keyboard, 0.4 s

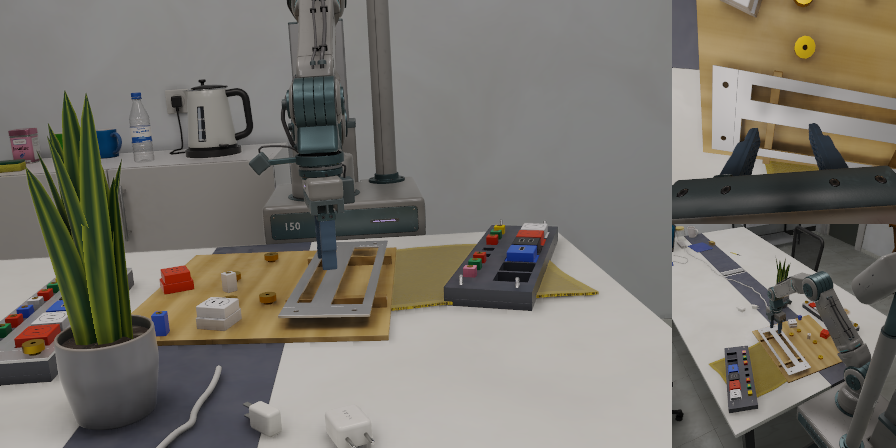R -32 272 1000, 0 100 0, -13 0 99, 55. Base. Camera 355, -2 22 98, 100 7 0

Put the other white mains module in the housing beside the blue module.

> a85 f5 s30 e15
